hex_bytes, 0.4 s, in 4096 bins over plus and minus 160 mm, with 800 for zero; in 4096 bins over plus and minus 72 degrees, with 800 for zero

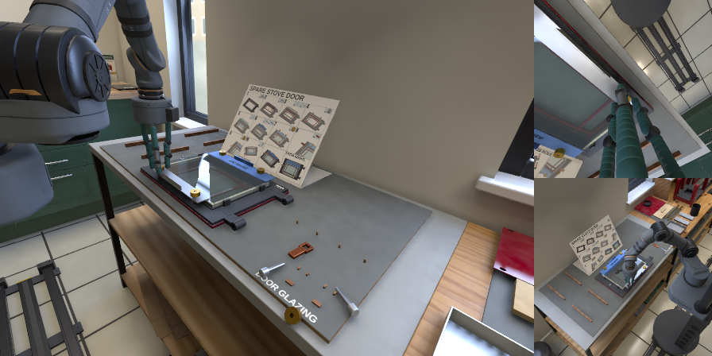R -304 323 727, 0 100 1, -71 0 -70, 34. Base. Camera 385, 3 43 90, 100 -7 0

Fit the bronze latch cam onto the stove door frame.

8767F3727800801847BB4800800800
